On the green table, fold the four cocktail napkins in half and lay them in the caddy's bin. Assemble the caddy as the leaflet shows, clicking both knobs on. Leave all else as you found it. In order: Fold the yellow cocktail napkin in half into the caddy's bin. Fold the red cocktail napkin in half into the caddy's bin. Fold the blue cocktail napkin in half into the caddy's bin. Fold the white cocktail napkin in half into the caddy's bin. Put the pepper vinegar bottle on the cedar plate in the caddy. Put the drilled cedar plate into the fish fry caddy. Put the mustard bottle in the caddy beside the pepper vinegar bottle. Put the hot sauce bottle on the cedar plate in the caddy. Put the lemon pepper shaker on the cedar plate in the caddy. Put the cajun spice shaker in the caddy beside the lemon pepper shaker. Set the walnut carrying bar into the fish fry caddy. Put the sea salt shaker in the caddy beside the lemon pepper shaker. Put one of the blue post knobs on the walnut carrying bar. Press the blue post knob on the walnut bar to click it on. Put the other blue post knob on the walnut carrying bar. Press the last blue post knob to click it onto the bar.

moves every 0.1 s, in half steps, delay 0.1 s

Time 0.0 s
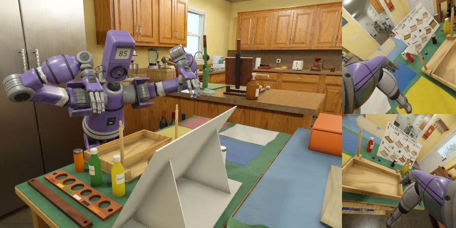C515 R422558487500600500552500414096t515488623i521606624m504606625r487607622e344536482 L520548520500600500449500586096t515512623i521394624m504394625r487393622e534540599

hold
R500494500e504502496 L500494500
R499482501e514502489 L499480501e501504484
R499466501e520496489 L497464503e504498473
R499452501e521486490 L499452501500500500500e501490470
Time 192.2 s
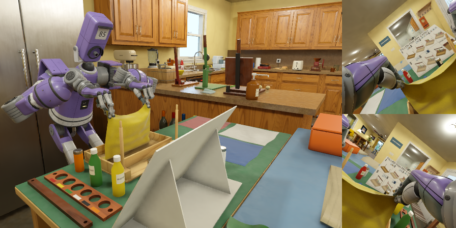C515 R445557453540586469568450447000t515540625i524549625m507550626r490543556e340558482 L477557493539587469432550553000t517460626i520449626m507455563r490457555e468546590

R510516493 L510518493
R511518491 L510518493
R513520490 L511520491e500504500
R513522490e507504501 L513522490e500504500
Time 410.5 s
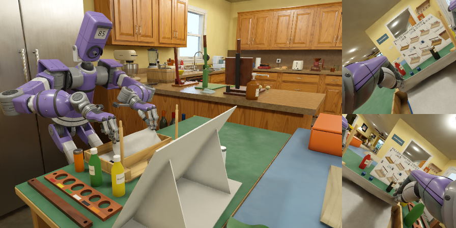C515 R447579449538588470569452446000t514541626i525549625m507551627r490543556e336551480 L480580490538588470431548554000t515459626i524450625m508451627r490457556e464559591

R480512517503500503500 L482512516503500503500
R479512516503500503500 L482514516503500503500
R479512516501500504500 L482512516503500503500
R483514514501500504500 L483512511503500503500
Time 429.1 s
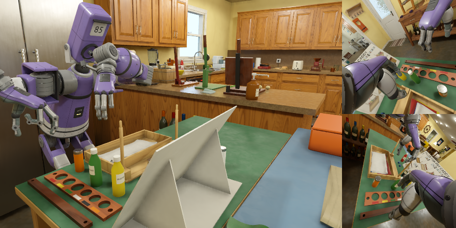C515 R399557406500600501594500535076t515501624i523592625m506592625r490540566e322535434 L442551431500600501483499599041t515481625i524425625m506425625r490460566e465524522

R478510456499474501500e532502487 L491518441497516500500e460480475
R483510461500476500500 L494518452497514500500e463490475
R486512466500478500500 L497522463497510500500e472496480
R488512469499480501500 L497526472499508499500e476498485
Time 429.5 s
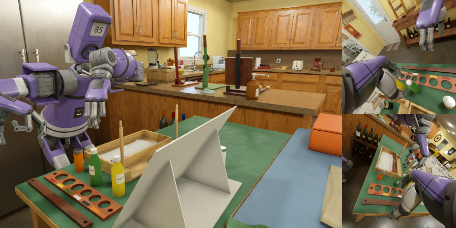C515 R395559397501600501586499551076t515501624i523592625m506592625r490540566e328535431 L440555421500600501494499600041t515481625i524425625m506425625r490460566e457521516

R490512473499482501500 L498530479e483500492
R493512476499486501500 L500534483500504500500e487510493
R493512479499486501500 L500538486
R496510482499488501500 L498536487499502501500
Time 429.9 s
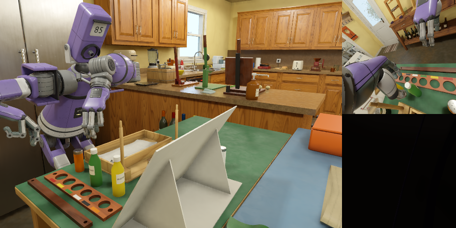C515 R393561392500600500579500561076t515501624i523592625m506592625r490540566e335535429 L440562417500600501497499600041t515481625i524425625m506425625r490460566e453523514

R497506489500492500500 L499522493
L499508499
hold
hold
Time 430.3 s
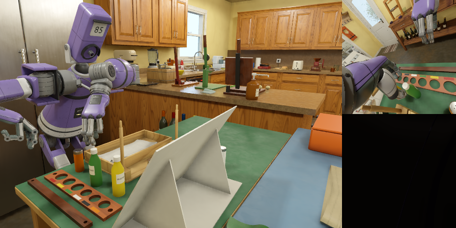C515 R393562391500600500577499564076t515501624i523592625m506592625r490540566e337535429 L440565416500600500497500600041t515481625i524425625m506425625r490460566e453524514

L501506499
L501514499
L500522500
L500526500
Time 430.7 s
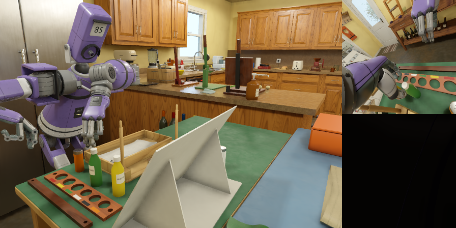C515 R393562391500600500577500564076t515501624i523592625m506592625r490540566e337535429 L440567416500600500497500600041t515481625i524425625m506425625r490460566e453526514

L500530500499502499500
L500530500
L500522500
L500516500
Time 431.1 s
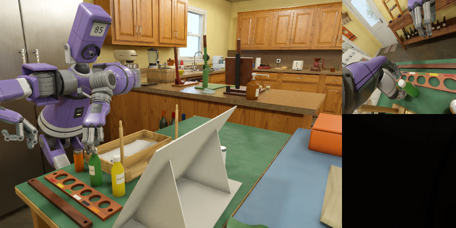C515 R393562391500600500577500564076t515501624i523592625m506592625r490540566e337535429 L440573416500600499498501600041t515481625i524425625m506425625r490460566e454529514

L500510500
L500504500
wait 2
Lt500494500i500505500m500505500
hold
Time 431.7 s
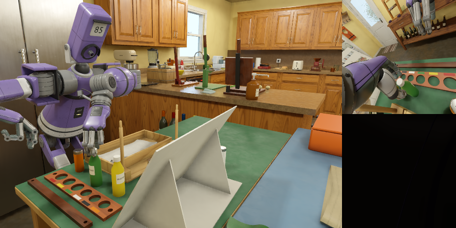C515 R393562391500600500577500564076t515501624i523592625m506592625r490540566e337535429 L440574416500600499498501600041t515481625i524425625m506425625r490460566e454530514

Lt500494500i500505500m500505500
Lt500494500i500505500m500505500
Lt500495500i500505500m500505500
Lt500495500i500505500m500505500
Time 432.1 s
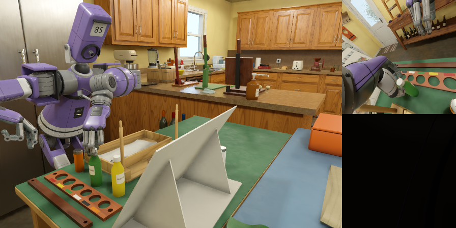C515 R393562391500600500577500564076t515501624i523592625m506592625r490540566e337535429 L440574416500600499498501600026t515473625i524432626m506432626r490460566e454530514

Lt500495500i500505500m500505500
Lt500495500i500505500m500505500
Lt500495500i500506500m500506500
Lt500499500i500501500m500506500
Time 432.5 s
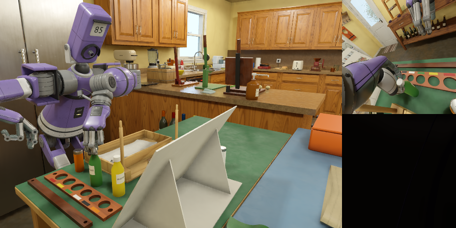C515 R393562391500600500577500564076t515501624i523592625m506592625r490540566e337535429 L440574416500600499498501600016t515468625i524437626m506437626r490460566e454530514

Lt501493498i499503499m500502499
Lt501485495i499506498m500505497r500500498
Lt502479492i499509496m499507495r500500497
Lm499508496
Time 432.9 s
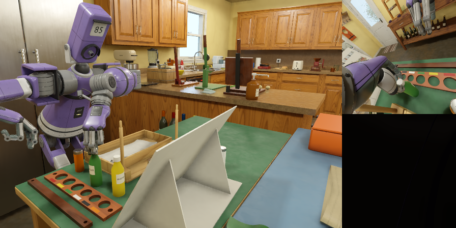C515 R393562391500600500577500564076t515501624i523592625m506592625r490540566e337535429 L440574416500600499498501600013t515467625i524438626m506439626r490459565e454530514

Lt502481493i498511497m499510496r500500497
Li498511497r500500497
Lt502481493
Lt502480493i498512496r500500497
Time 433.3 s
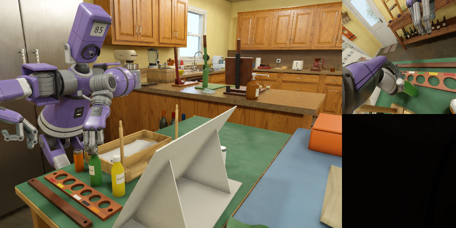C515 R393562391500600500577500564076t515501624i523592625m506592625r490540566e337535429 L440574416500600499498501600012t515466624i524438626m506439625r490459561e454530514

hold
Lt502479493m500510496r500499497
Lt502479492
hold
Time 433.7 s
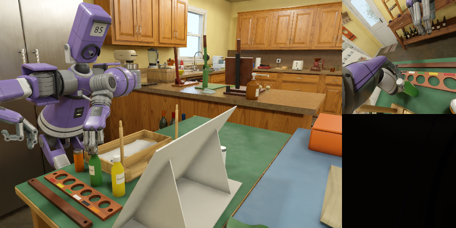C515 R393562391500600500577500564076t515501624i523592625m506592625r490540566e337535429 L440574416500600499498501600012t515466624i525439626m506439625r490459558e454530514

Li497512496r500499499
R503502500 L500492500
R507504499500498500500 L500478500503500500500
R511504494 L500466500
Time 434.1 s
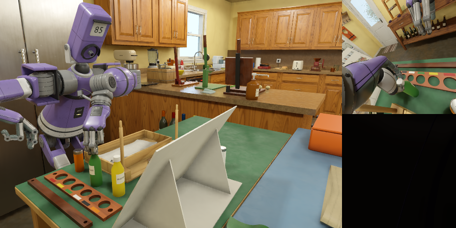C515 R393562391500600500577500564076t515501624i523592625m506592625r490540566e337535429 L440573416500600500498500600012t515466624i524438626m506439625r490458557e454529514

R514504494499496501500 L499462501
R514504494499496501500 L500460500
R514506497500496500500 L499458501
R514508497500496500500 L500456506500498500500
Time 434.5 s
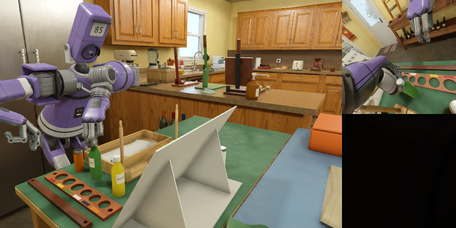C515 R396563390500600500575500566076t515501624i523592625m506592625r490540566e341535428 L440565416500600501498499600012t515466624i524438626m506439625r490458557e452525513

R517508497500494500500 L503454511500494500500e506468511
R521508498500494500500 L504450521500492500500e516464518
R523510500500496500500 L504450532500492500500e526462525
R524512498500494500500 L507454544500490500500
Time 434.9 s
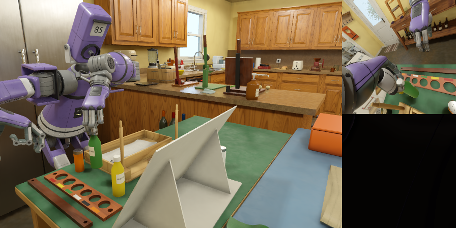C515 R399565389500600500573500568076t515501624i523592625m506592625r490540566e346536427 L440556419500600500494500600012t515466624i524438626m506439625r490458557e456518516

R524512498500494500500 L509466551501488501500
R527514501497494500500 L510476561501486501500
R527518504499492501500 L512482571501486501500
R528518508500492500500 L513486581500484500500
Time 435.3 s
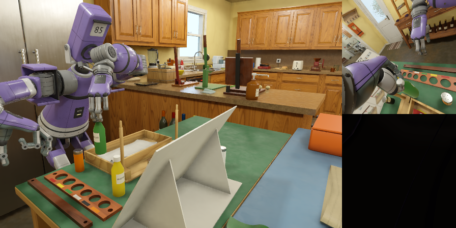C515 R405568389500600500570501571076t515501624i523592625m506592625r490540566e352536427 L442549430500600500485500599012t515466624i524438626m506439625r490458557e465513526

R530518510500494500500 L516488589500482500500e550472566
R528518511500496500500 L522490592503482500500e547476572
R528520514500496500500 L526494593503482500500e544480575
R530522515500496500500 L532498593501484501500e543488576
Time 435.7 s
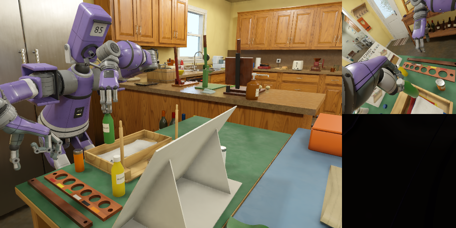C515 R411572391499600500567500574076t515501624i523592625m506592625r490540566e356538427 L446547448500600500473500596012t515466624i524438626m506439625r490458557e476508541

R531520517499496499500 L536500589501484501500e539492578
R530522518499496499500 L542502589503484500500
R530524518500496500500 L543504590503484500500
R530524515500496500500 L544502589501484501500
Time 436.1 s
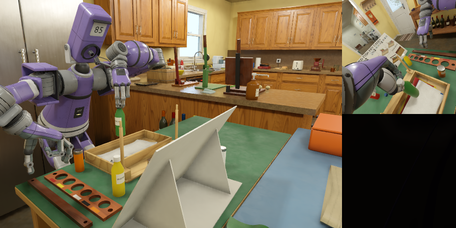C515 R417576394500600499565501576076t515501624i523592625m506592625r490540566e358541427 L454548467500600500462500592012t515466624i524438626m506439625r490458557e484508557

R527524515500496500500 L546502585501486501500e523504585
R526524517500496500500 L547504583503486500500e518504585
R526524517 L546504579503488500500e512506582
R523524517 L544504575501490499500
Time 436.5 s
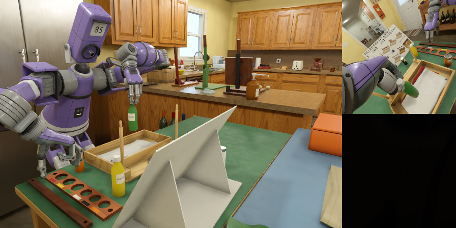C515 R423581398499600500562501578076t515501624i523592625m506592625r490540566e361543428 L463549485500600500452500588012t515466624i524438626m506439625r490458557e488509575

R521522518 L544504569500492500500
R519520518 L540506565501492501500
R517522517501498499500 L541506563501494501500
R514522514 L539506558501494499500
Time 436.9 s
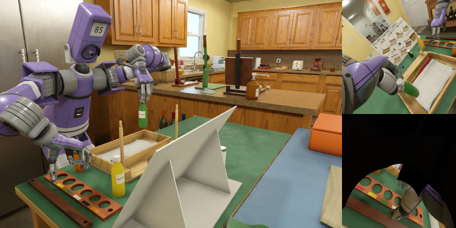C515 R427586401499600500562501578076t515501624i523592625m506592625r490540566e361546428 L472550499499600500447499585012t515466624i524438626m506439625r490458557e489514591

R513522513 L537506553501494499500
R509520508e496502501 L534506548
R506518506 L533506544500496500500
R503516503 L529506539500496500500e489512548
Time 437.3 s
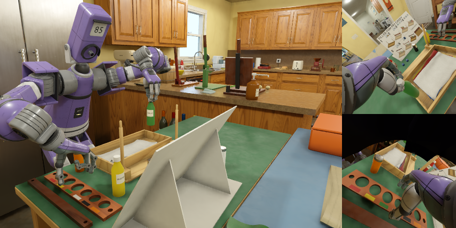C515 R429590404500600500562500579076t515501624i523592625m506592625r490540566e362547428 L479551510500600500445500583012t515466624i524438626m506439625r490458557e487518602

R501518504 L527506538501496501500e488508541
R501516501 L526504534501496501500
R501516501 L524506530500496500500
R500516500 L523504528
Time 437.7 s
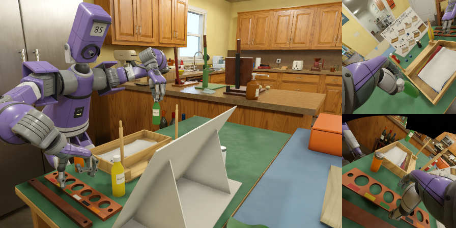C515 R430594404500600500562500579076t515501624i523592625m506592625r490540566e362548428 L485552517499600501442499581012t515466624i524438626m506439625r490458557e485521610

R499516501 L521504527501498499500
R500512500 L516502521
R500506500 L509502511500498500500
Lt501480492i498513495m500510495r500499499
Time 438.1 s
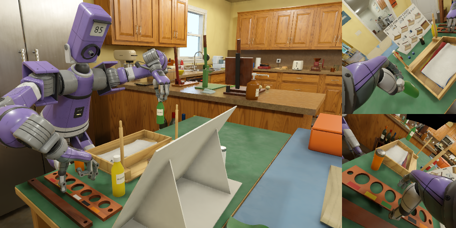C515 R430597404500600500562500579076t515501624i523592625m506592625r490540566e362549429 L489553522500600501441499581012t515466624i524438626m506439625r490458557e483523615

hold
hold
R500502500
R500504500
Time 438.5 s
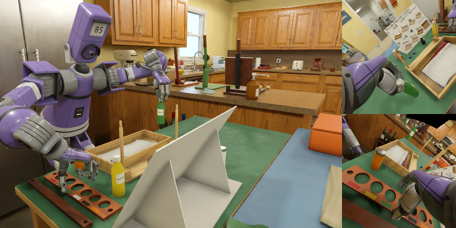C515 R430597405500600500562500579076t515501624i523592625m506592625r490540566e362549429 L489554522500600501440499580012t514466624i524439625m506440625r490457556e483523615

R500506500
R500510500
R500512500
R500512500 Lt503479493
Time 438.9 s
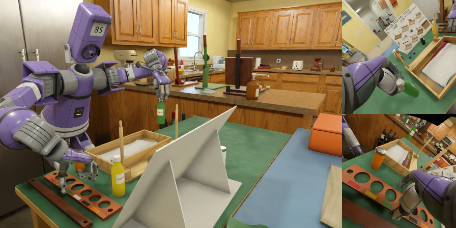C515 R430598405500600500562500579076t515501624i523592625m506592625r490540566e362550429 L489554522500600501440499580012t514466624i524439625m506440625r490457556e483523615

R500512500497500500500
R500512500
R499512499
R500510500
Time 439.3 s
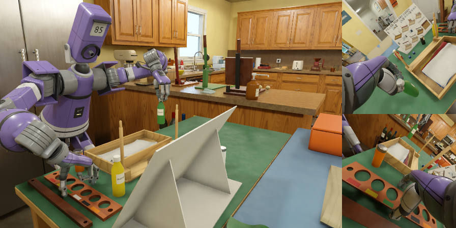C515 R430601404500600499562501579076t515501624i523592625m506592625r490540566e362551429 L489554522500600501440499580012t514467624i524439625m506440625r490457556e483523615

R500508500
R500506500
hold
hold
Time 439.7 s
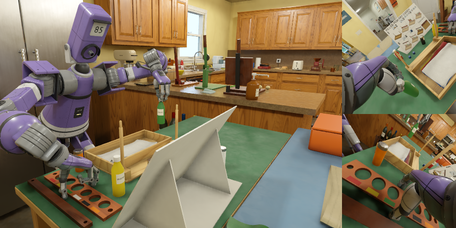C515 R430602404500600499562501579076t515501624i523592625m507592625r490540566e362552429 L489554522500600501440499580012t514467624i524439625m506440625r490457556e483523615

R500502500503500500500t500503500i500497500m500497500
R500502500506500497500t500506500 Lt504478492
R500502500506500497500t501516500i500492501m500492500r500500497
R499502501504500496500t501518499i500491500m500491499
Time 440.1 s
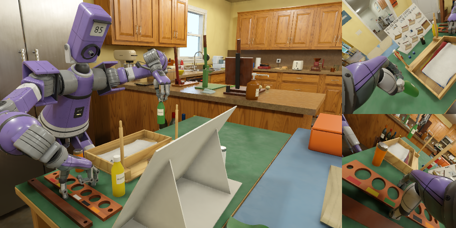C515 R430602404501600502562498579069t515504624i523589626m506589625r490540565e362552429 L489554522500600501440499580012t515467624i524439625m506440625r490457556e483523615

Rt500501500i500501500m500501500r500500501
Rt500495500
R501504501t500494500i500505500m500505501
Rt501512500i500494500m500493500r500500499
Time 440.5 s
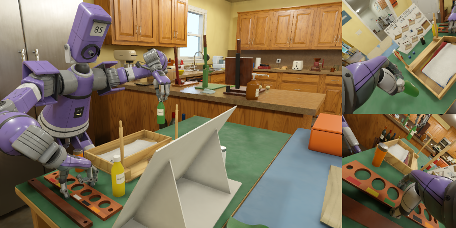C515 R430602405503600502562496579068t515507625i523589626m507590625r490540566e362552429 L489554522500600501440499580012t515467624i524439625m506440625r490457556e483523615

Rt501525497i499486499m500486498r500500497
Rt502535494i499482499m499481497
Rm499486497r500500497
Rt502535493i499485498m499484497r500500497
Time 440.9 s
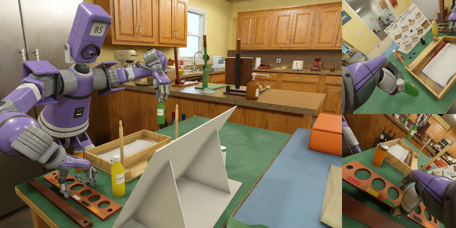C515 R429602404502600502562497579058t515510625i523583626m506583625r490540563e362552429 L489554522500600501440499580012t515467624i524439625m506440625r490457556e483523615

hold
Rr500500497
Rm500485497
Rr500501497
hold
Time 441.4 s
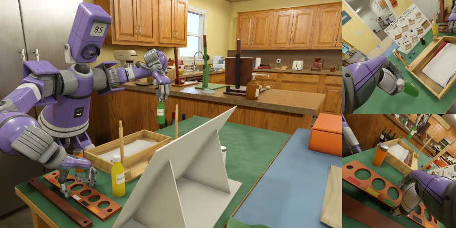C515 R429602404502600502562497579058t515510625i523583625m506583625r490541558e362552429 L489554522500600501440499580012t515467624i524439625m506440625r490457556e483523615

hold
R503502503r500501498
R503498503501498501500
R503496503
R501490501
R500486500
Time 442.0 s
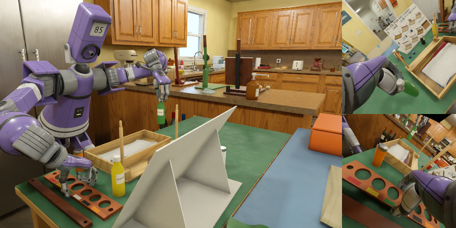C515 R430602405501600503561497579058t515510625i523583625m506583625r490542556e363552429 L489554522500600501440499580012t515467624i524439625m506440625r490457556e483523615

R500482500
R500480500
R500476500
R500472500
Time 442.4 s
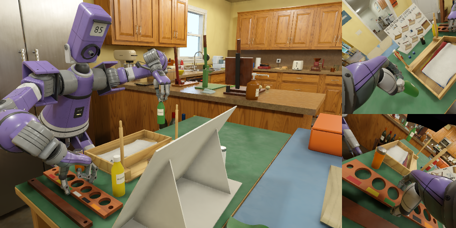C515 R430598405502600503561497579058t515510625i523583625m506584625r490542556e362550429 L489554522500600501440499580012t515467624i524439625m506440625r490457556e483523615

R500472500
R500482500
hold
hold
